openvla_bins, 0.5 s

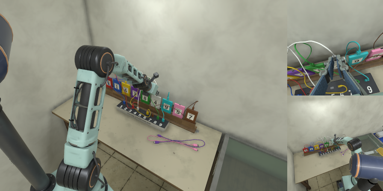R 78 -19 1095, 34 19 92, 85 35 -39, 11. Base. Camera 865, 3 -78 -62

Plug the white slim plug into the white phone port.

127 137 137 128 128 128 0 128 128 128
